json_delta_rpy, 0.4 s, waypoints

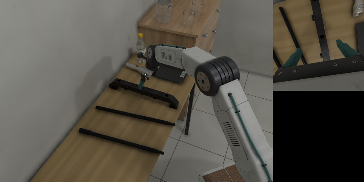R 385 -814 163, 24 -23 -94, -71 -71 0, 110. Camera 680 130 1079, -17 -68 -71, -95 31 -7

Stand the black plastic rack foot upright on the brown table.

{"arm": {"position": {"x": 0.8, "y": -2.8, "z": -5.6}, "rotation": {"roll": -0.2, "pitch": 0.0, "yaw": 0.0}, "grip": 0.95}}
